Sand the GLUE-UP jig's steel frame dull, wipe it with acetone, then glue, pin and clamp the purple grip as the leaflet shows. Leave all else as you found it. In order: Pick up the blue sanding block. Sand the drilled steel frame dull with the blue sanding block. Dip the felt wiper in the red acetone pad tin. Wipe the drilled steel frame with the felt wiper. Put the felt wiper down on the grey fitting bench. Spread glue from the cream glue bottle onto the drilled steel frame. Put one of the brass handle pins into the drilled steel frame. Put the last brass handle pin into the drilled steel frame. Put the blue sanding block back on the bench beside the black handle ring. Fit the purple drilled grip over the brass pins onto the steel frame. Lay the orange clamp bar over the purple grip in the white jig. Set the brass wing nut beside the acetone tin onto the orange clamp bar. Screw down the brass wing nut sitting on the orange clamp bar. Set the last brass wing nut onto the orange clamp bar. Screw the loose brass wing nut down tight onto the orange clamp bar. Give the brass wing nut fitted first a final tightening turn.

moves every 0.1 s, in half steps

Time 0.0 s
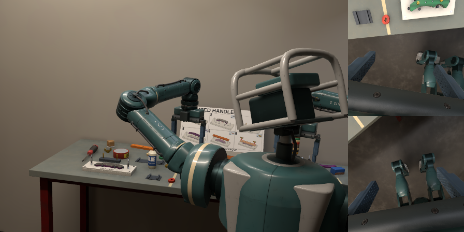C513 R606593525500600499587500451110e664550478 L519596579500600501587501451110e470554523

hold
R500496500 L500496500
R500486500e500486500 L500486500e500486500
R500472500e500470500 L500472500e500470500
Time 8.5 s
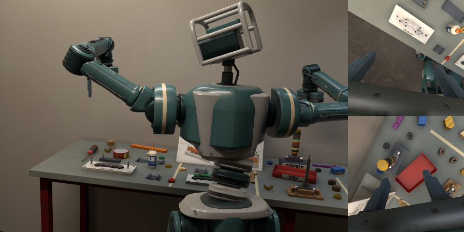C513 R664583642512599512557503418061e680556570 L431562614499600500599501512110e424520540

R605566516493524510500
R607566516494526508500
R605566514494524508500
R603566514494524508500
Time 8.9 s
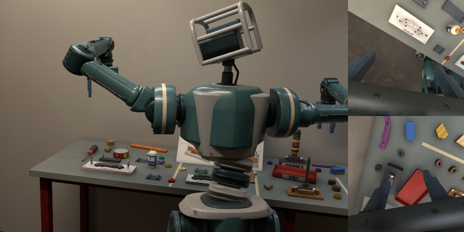C513 R688598645505600505540502408061e681559568 L431562614499600500599501512110e424520540

R603566516494524508500
R599562516494522508500
R589556513496520508500e483478555
R554532509498512504500
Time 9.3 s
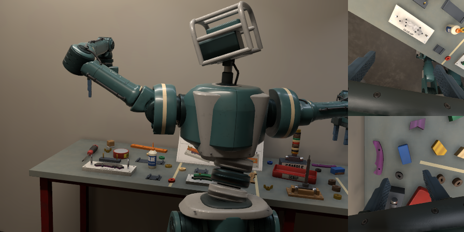C513 R708611647499600499525500403061e678555578 L431562614499600500599501512110e424521540

R520506505
hold
hold
R502524504
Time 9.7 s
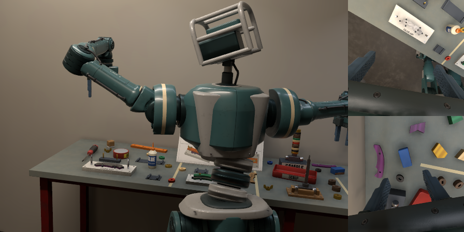C513 R708611648499600500525500403061e678555579 L431562614499600500599501512110e424521540

R502552504500498498500
R502572502500494498500
R502578502500494500500
R502572500500496500500
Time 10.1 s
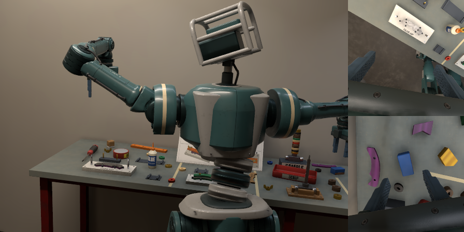C513 R709628648500600499528499404061e677557582 L431562614499600500599501512110e424521540

R502554502502496500500
R502530500
hold
R500500500500500500500
hold
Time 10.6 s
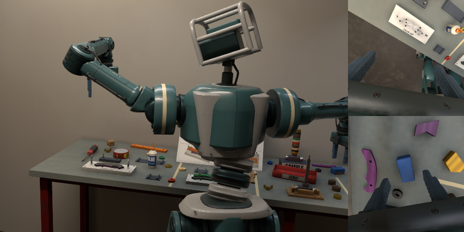C513 R709633648500600500529500404061e677558583 L431562614499600500599501512110e424521540

R500504500
R500522500
R498542500500500500484
R498546500
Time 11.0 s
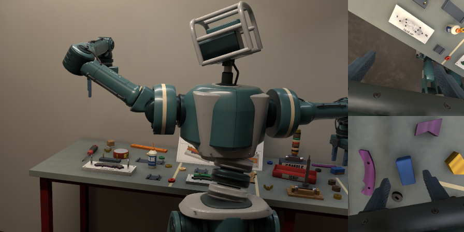C513 R709638648500600500529500404057e676560585 L431562614499600500599501512110e424521540

R500542500
R500538502
R500534500
R500520500
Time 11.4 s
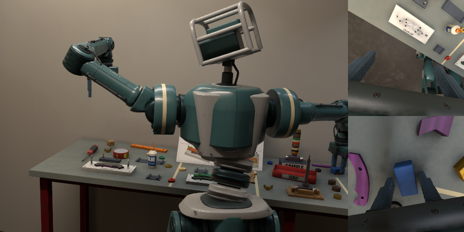C513 R709647648500600500529500404045e674562588 L431562614499600500599501512110e424521540

hold
hold
R500498500500500500474
R500500500
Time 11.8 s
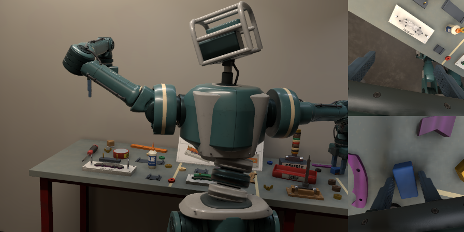C513 R709647648500600500529500404043e674563588 L431562614499600500599501512110e424521540

hold
hold
hold
hold
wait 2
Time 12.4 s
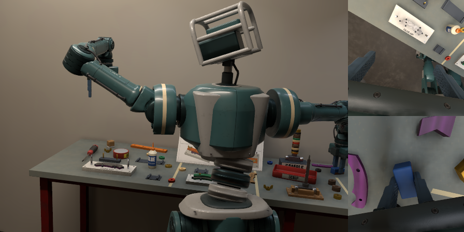C513 R709648648500600500529500404029e674563588 L431562614499600500599501512110e424521540

R498470500
R492444496
R465442476
R435454456
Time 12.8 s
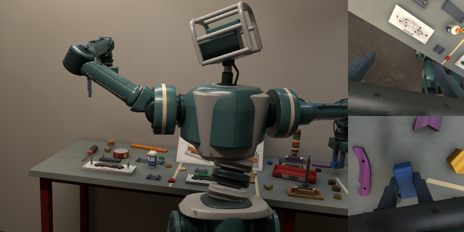C513 R705638646500600500529500404029e678560580 L431562614499600500599501512110e424521540

R417464445
R409468440
R408468438
R407470440
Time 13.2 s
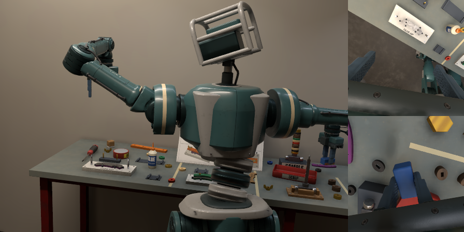C513 R686631633500600500529500404029e682564559 L431562614499600500599501512110e424521540

R403472444e499518442
R399476450e499516458
R394480464e499506480
R389488477e499500512
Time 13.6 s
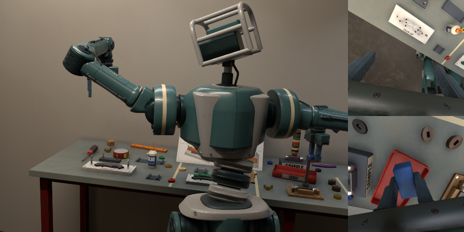C513 R664625623500600501529500404029e681567550 L431562614499600500599501512110e424521540

R386496497
R387502513
R386506525
R390510531
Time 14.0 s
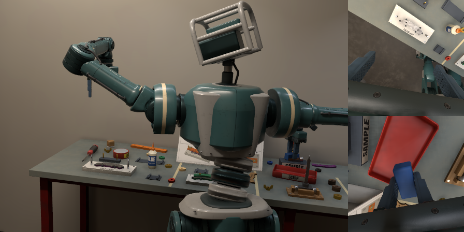C513 R639624625500600500529500404029e681562564 L431562614499600500599501512110e424520540

R406510530
R426508524
R459504514
hold
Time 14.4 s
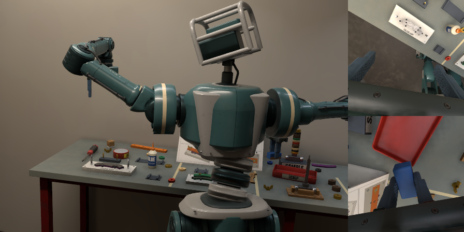C513 R624626630500600499530499404029e678557580 L431562614499600500599501512110e424520540

hold
R500500500
hold
B500501499
B500504498
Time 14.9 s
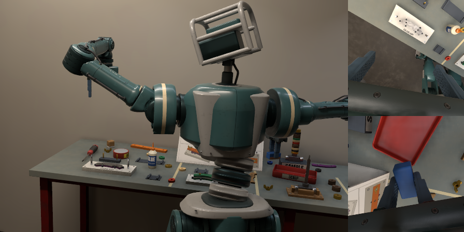C513 R623626630500600499529500404029e678557580 L431562614499600500599501512110e423520540

B501507498
B502509497
B502511496
B502514495
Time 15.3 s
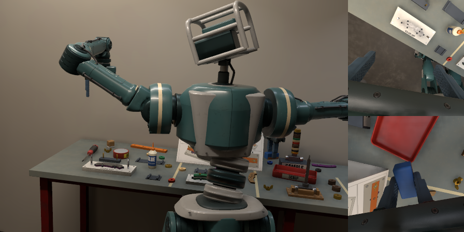C513 R620626630500600499528499404029e674557579 L428562615499600500599501511110e420520541

B502517493
B503519492
B504521492
B504523492
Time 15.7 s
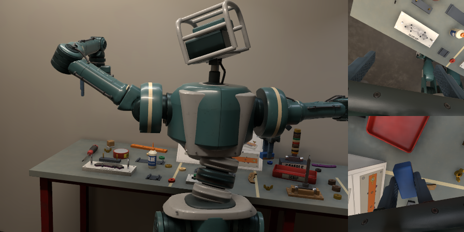C513 R614626628500600499526500403029e667557577 L421562618499600500600501509110e411520545

B504526491
B505528489
B505529488
B505531488
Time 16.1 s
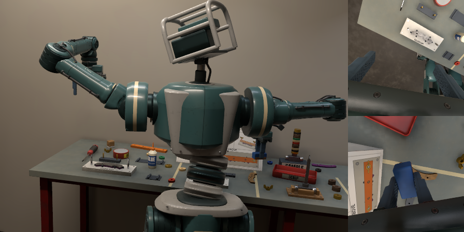C513 R604626627500600499523499403029e656557573 L412562623499600500600501506110e399520550

B505533488
B506534488
B506535487
B506536486
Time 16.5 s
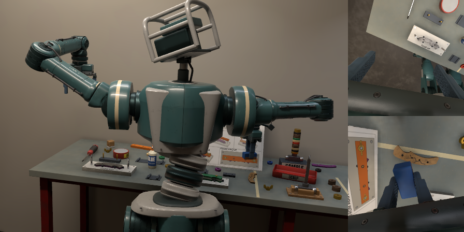C513 R592626625500600499519499402029e642557570 L400562629499600500600501502110e385520556

B506537486
B507537486
B507538486
B507539485
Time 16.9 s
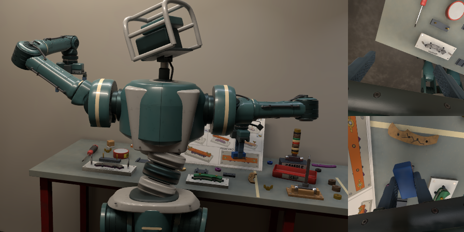C513 R579626624500600499515499401029e626557567 L387562637499600500600501497110e369520565

B506539485
B506539485
B507539485
B507538486
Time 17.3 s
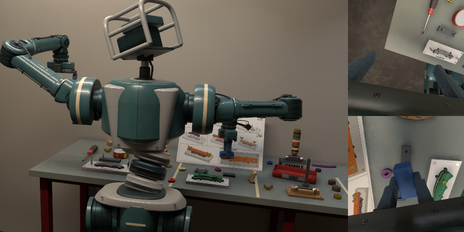C513 R568626624500600499511500401029e610557564 L376562644499600501600501493110e353520574

B507538486
B506537486
B506536486
B506535487
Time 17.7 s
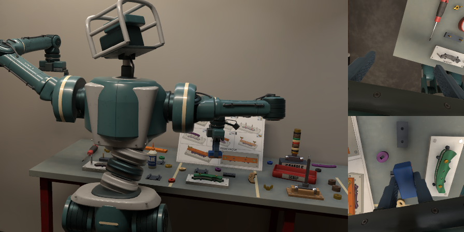C513 R553626624500600499506500400029e594557563 L362562654499600501599501488110e338520584

B506534487
B505533487
B505531488
B505529489
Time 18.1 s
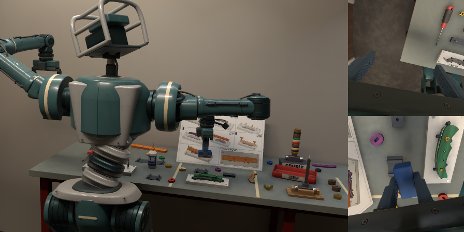C513 R543626624500600499502499400029e580557562 L353562661499600501599501485110e325520593

B505528490
B504526491
B504524491
B504521492
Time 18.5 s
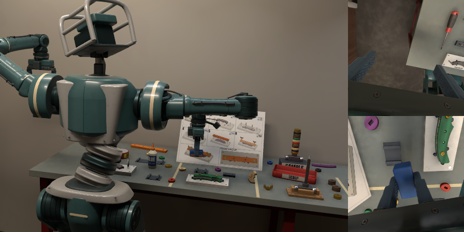C513 R532626625500600499499499400029e569557561 L344562668500600501598501482110e315520600

B503519492
B502517493
B502514495
B502512496
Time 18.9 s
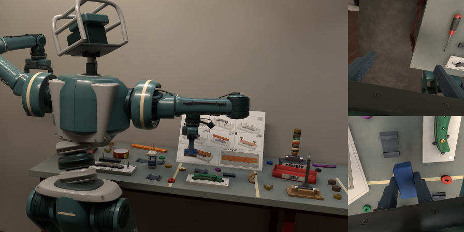C513 R526626626500600500497500400029e562557561 L339562673500600501598501480110e308520605

B502510496
B501507497
B501504499
hold
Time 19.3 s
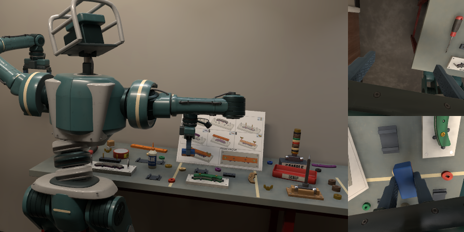C513 R524626626500600499496499400029e559557561 L337562675500600501598501479110e306520607

hold
hold
hold
hold
R468486504500486500500
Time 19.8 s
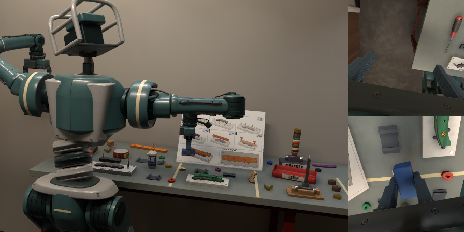C513 R524626627500600499496499400029e559557562 L337562675499600501598501479110e306520607

R434470506500470500500
R411462509500460500500
R399458510500454500500
R395458512500452500500e478462593
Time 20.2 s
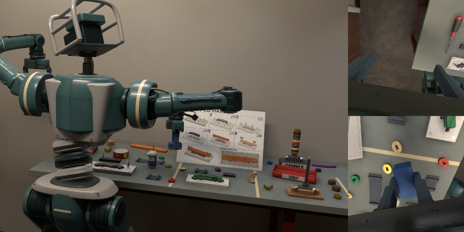C513 R506618629500600500525500403029e557553575 L337562675499600501598501479110e306520607

R395462512500452500500e468458598
R391474511500450500500e460466604
R387486511500448502500e443472609
R387502511500448502500e433480608
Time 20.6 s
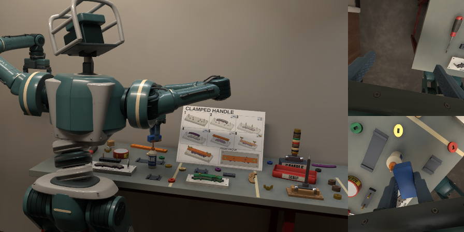C513 R482612631501600500559499420029e548545598 L337562675499600501598501479110e306520607

R389514511500448500500e426494606
R391528511500450500500e414504601
R395538512500452502500e411514589
R397544514500452502500e409524579
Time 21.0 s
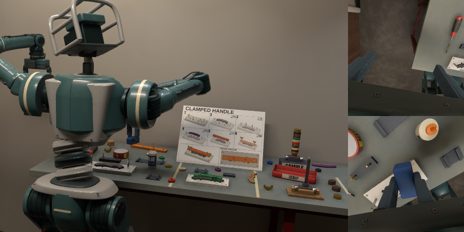C513 R457618633501600499586499448029e529545621 L337562675499600501598501479110e306520607

R401546512502454502500e408528567
R411542511502460502500
R431532510500468500500
R462518506500482500500
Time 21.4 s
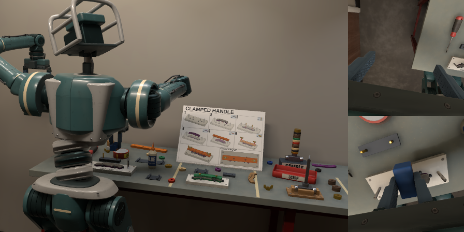C513 R438627635501600499597499477029e510550633 L337562675499600501598501479110e306520607

R488506501502494502500
hold
hold
R502500502
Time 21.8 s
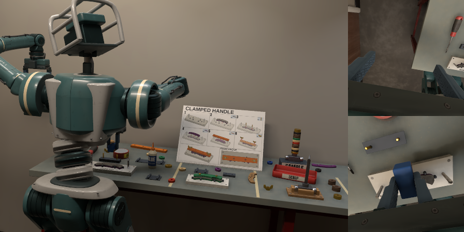C513 R437627635500600500598500480029e509551634 L337562675499600501598501479110e306520607

hold
R496508492
R489524475500498500500
R486536463
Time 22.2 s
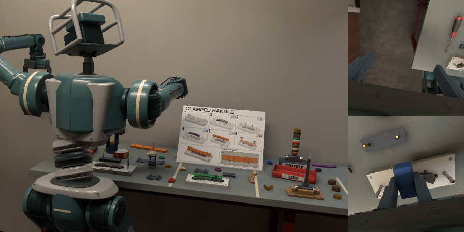C513 R436630633500600500598500480029e508553634 L337562675499600501598501479110e306520607

R484538459500498500500
R484534463
R488530471500498500500
R493524482
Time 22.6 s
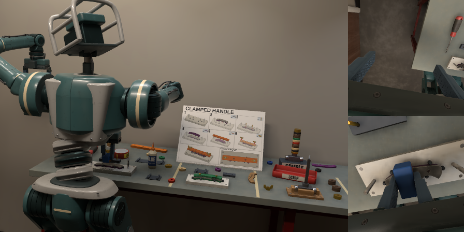C513 R433637626500600500598500481029e503558636 L337562675499600501598501479110e306520607

R498520494
R500514498
R500506500
hold
hold
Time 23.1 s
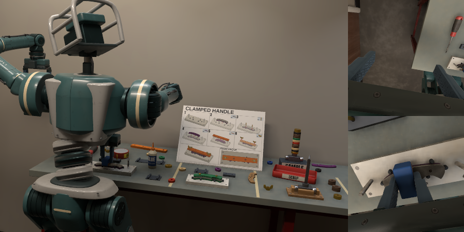C513 R432640624500600500598500482029e502559636 L337562675499600501598501479110e306520607

R480506503500500502506
R459506508
R442506507
R438506506500500500500
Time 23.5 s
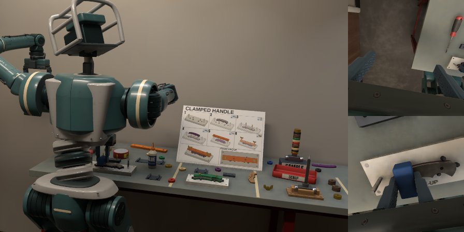C513 R425640625500600500598500482030e495561638 L337562675499600501598501479110e306520607

R484506501500500498500
R546506497500500498500
R605506488
R634506478e616478465
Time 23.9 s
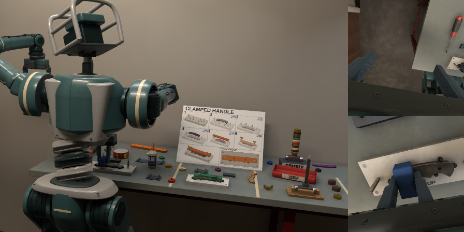C513 R432640624500600500598500482030e502560636 L337562675500600501598501479110e306520607

R618506475500500498500e605478460
R581506479500500500500
R518506495
R465506510
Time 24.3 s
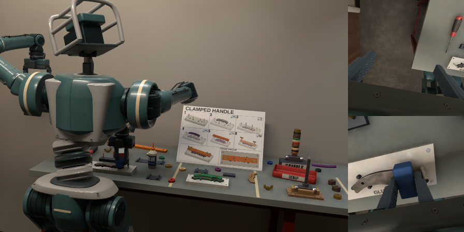C513 R448640621499600500598501482030e518557630 L337562675499600501598501479110e306520607

R461506512
R482506507500500500506
hold
hold
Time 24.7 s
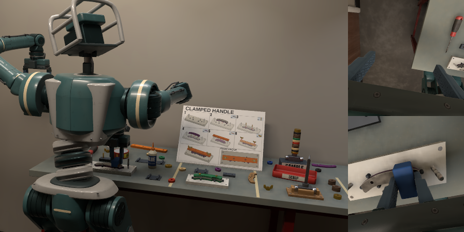C513 R444640622501600500598499482031e512557633 L337562675499600501598501479110e306520607

hold
hold
hold
R437506514502500504490
R378508525
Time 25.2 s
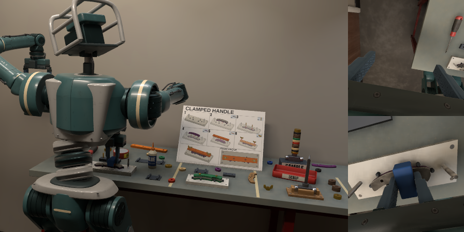C513 R435640624500600500598500482030e508558634 L337562675499600501598501479110e306520607

R379508517
R417506507500500500500
R484506501
R546506497500502500500
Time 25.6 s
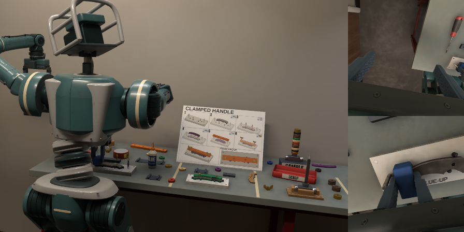C513 R423640625499600500598501482029e492561639 L337562675500600501598501479110e306520607

R605508488
R636508478e616478465
R620508473e607480460
R592508475498500496500e574488464
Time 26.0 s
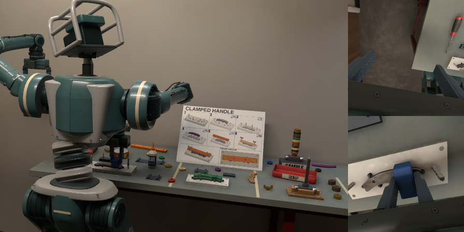C513 R445640621498600501598503482029e514557632 L337562675500600501598500479110e306521607

R531508492
R461508514500500500500
R400508526
R368508526
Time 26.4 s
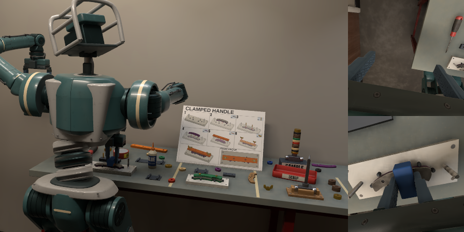C513 R435640624500600500598500482029e508558635 L337562675499600501598501479110e306520607

R383508517500500502500
R417506507500500500500
R482506501500500500500
R546508497500500500500
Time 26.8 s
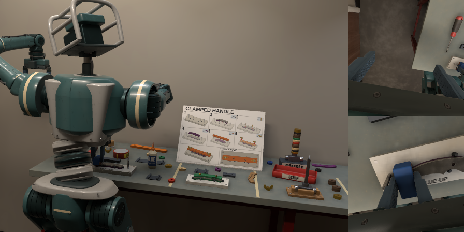C513 R422640625501600500598499482029e492561639 L337562675499600501598501479110e306521607

R605508488500500498500
R634508478
R620508475500500500500e611480459
R581508479
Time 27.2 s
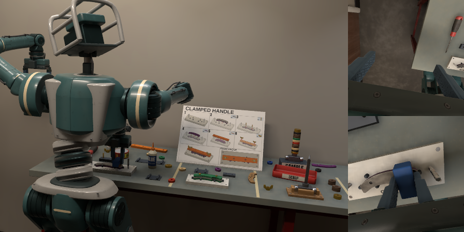C513 R447640621499600500598501482029e514557632 L337562675500600501598501479110e306520607

R520508495500500500500
R459508512500500502500
R402508524
R368508526
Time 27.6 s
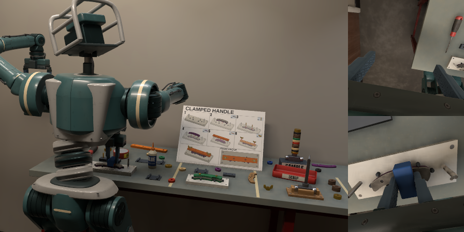C513 R435640624500600500598500482029e508558634 L337562675499600501598501479110e306520607

R381508517500500502500
R415506507500500500500
R482508503500500500500
R546508497500502500500
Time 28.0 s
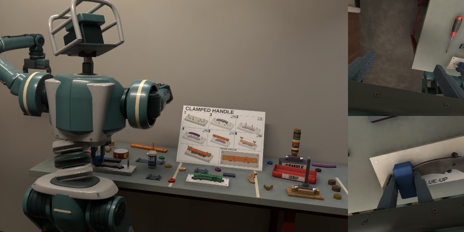C513 R423640625501600500598499482029e492561639 L337562675500600501598501479110e306520607

R605508488500502498500
R634508478e620480465
R620508475500500500500e609480458
R582508477
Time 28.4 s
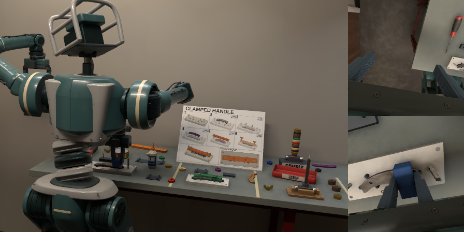C513 R447640621499600501598501481030e514557632 L337562675500600501598501479110e306521607

R520508495500500500500
R459508512500500502500
R400508524
R370508526
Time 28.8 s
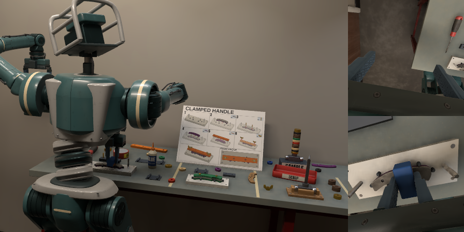C513 R435640624500600500598500482029e508558635 L337562675499600501598501479110e306520607

R383508517500500500500
R417508507
R482508503500500500500
R546508497
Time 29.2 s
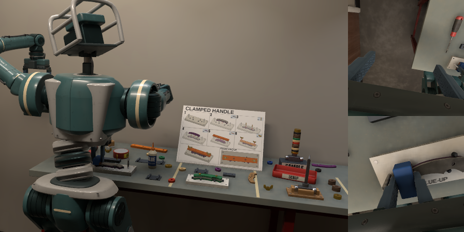C513 R423640625501600500598499482029e492561639 L337562675500600501598501479110e306520607

R603508488500500498500
R634508478e616474467
R620508475500500498500e609480460
R600512474496502492500e576492465
